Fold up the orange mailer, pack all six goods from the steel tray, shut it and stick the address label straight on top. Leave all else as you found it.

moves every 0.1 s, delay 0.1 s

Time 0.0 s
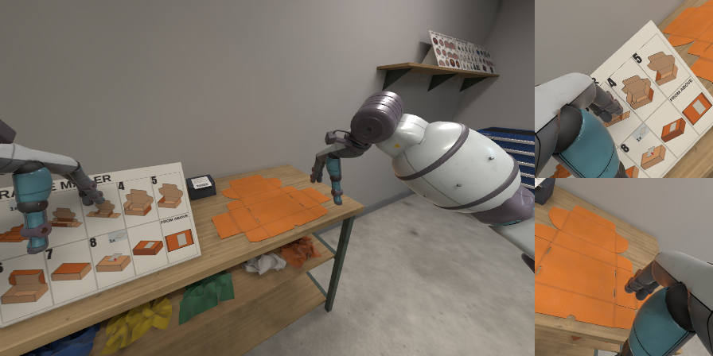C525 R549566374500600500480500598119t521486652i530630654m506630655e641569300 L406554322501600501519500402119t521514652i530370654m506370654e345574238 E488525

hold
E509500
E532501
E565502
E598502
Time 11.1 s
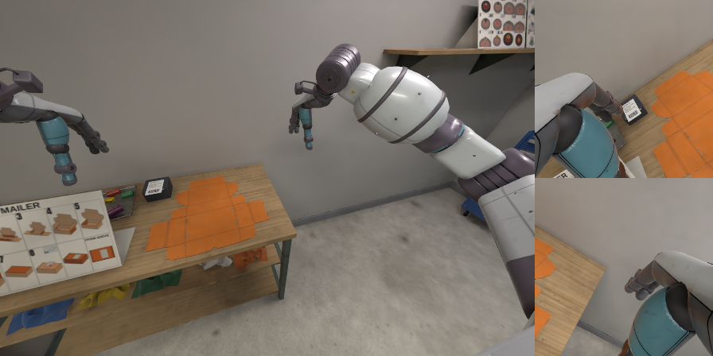C537 R534568403500600500475500597119t521486652i530630654m506630655e631561323 L394556343500600501525501403119t521514652i530370654m506370654e345575247 E485537

hold
hold
hold
hold
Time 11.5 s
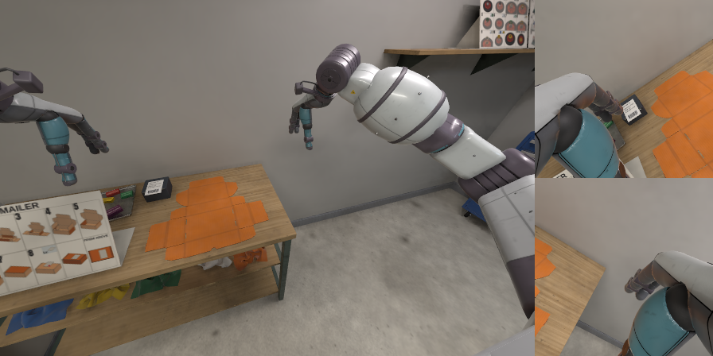C537 R534568403500600500475500597119t521486652i530630654m506630655e631561323 L394556343500600501525501403119t521514652i530370654m506370654e345575247 E485537

hold
hold
hold
hold
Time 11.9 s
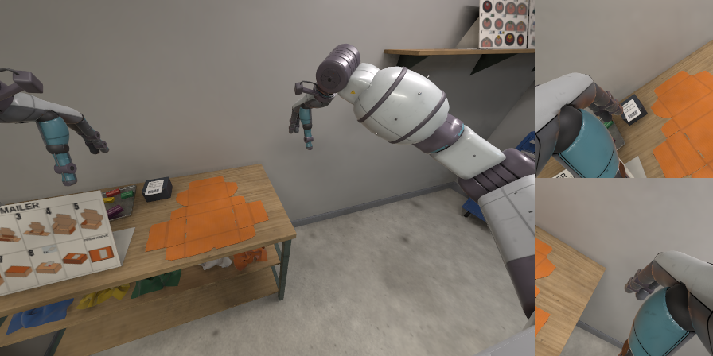C537 R534568403500600500475500597119t521486652i530630654m506630655e631561323 L394556343500600501525501403119t521514652i530370654m506370654e345575247 E485537

hold
hold
hold
R500500500
R498501500499500502500
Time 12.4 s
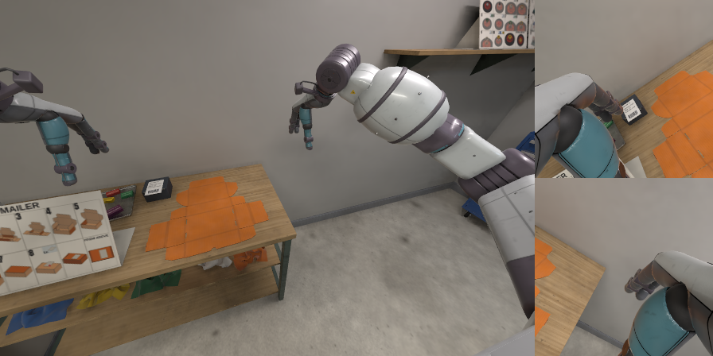C537 R534568403500600500475500597119t521486652i530630654m506630655e631561323 L394556343500600501525501403119t521514652i530370654m506370654e345575247 E485537

R494502499499501504500
R490504499498502506500
R486505498497502508500e499501500
R483506498496502510500
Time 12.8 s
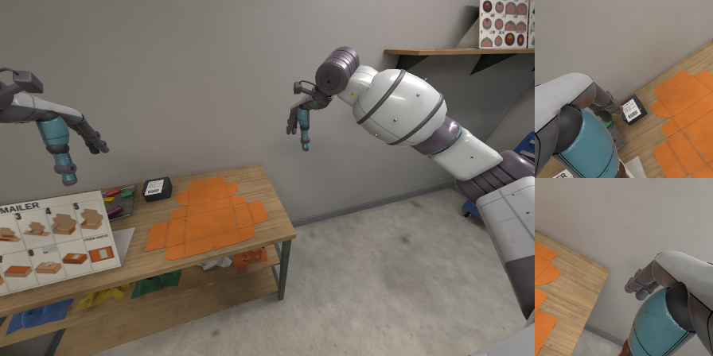C537 R529570402492600497477501597119t521486652i530630654m506630655e630562323 L394556343500600501525501403119t521514652i530370654m506370654e345575247 E485537

R480505497495503512500e500502500
R476507496494504515500e500503500
R474506496493505517500e500505499
R471505495491506519500e499506499
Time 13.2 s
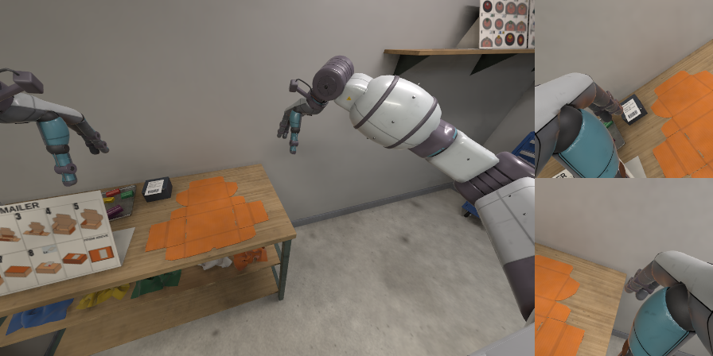C537 R518572400471595490482505598119t521486652i530630654m506630655e630563323 L394556343500600501525501403119t521514652i530370654m506370654e345575247 E485537

R469504493488507521500e499507499
R468503493486508523500e499508499
R468500494485509524500e500508499
R468499494482510525500e499509499
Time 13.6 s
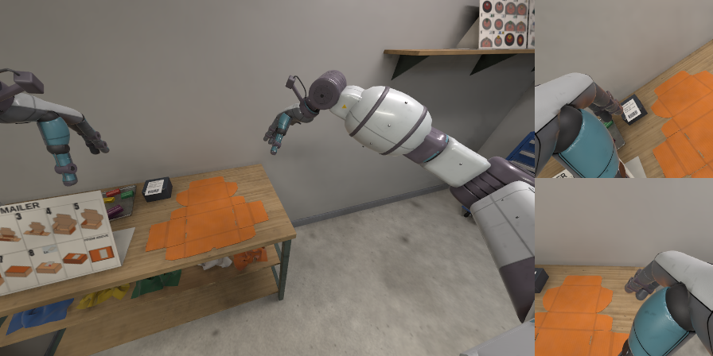C537 R503572397440577478489520597119t521486652i530630654m506630655e629566323 L394556343500600501525501403119t521514652i530370654m506370654e345575247 E485537

R468497494479511527500e499510499
R469493496477513528500e499510498
R472492498475513528500e499511498
R475490501472514529500e499511498
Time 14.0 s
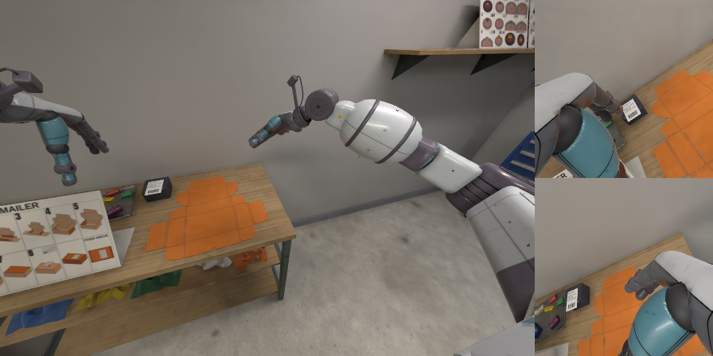C537 R488568395412538472492548588119t521486652i530630654m506630655e628570323 L394556343500600501525501403119t521514652i530370654m506370654e345575247 E485537

R480490505469514529500e499512497
R484490510467515529500e499512497
R489490514466515529500e499511497
R493495517464515529500e499513497
